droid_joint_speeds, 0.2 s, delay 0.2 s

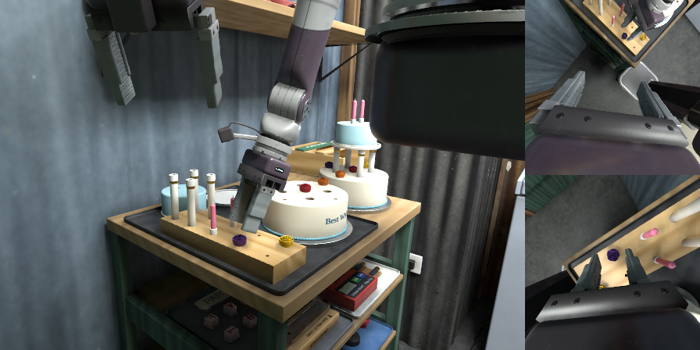R joints -25 39 55 72 -83 -17 -141, 414 43 84, 13 37 -92, 94 -34 -1, 44. L joints 29 5 22 128 -128 -33 -131, 342 237 312, 23 -35 -91, -83 -55 0, 94. Torso joints 902. Base. Camera -9 472 323, 64 -72 -25, -75 -67 2

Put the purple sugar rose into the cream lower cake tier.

[0.00, 0.03, -0.04, 0.02, -0.03, 0.01, 0.03, 0.53, 0.00, 0.00, 0.00, 0.00, 0.00, 0.00, 0.00, 0.00, 0.000, 0.000, 0.000, 0.00]
